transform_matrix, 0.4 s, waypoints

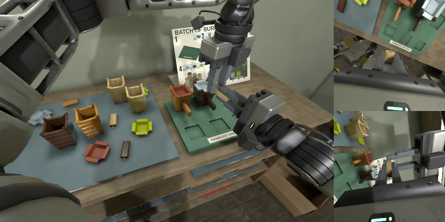R 451 44 1095, 55 83 0, 0 0 100, 13. L 466 67 1102, 0 0 -100, 83 -55 0, 24. Base. Head 26 45. Camera 113 36 1338, 63 32 -71, 45 -90 0
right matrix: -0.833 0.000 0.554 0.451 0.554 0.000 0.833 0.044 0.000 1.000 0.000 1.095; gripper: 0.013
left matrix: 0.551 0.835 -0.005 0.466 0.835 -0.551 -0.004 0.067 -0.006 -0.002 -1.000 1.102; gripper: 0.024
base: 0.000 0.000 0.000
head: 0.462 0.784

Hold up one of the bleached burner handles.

right matrix: -0.833 0.006 0.554 0.451 0.554 0.003 0.833 0.043 0.004 1.000 -0.006 1.095; gripper: 0.000
left matrix: 0.547 0.837 -0.005 0.465 0.837 -0.547 -0.005 0.067 -0.007 -0.002 -1.000 1.102; gripper: 0.044
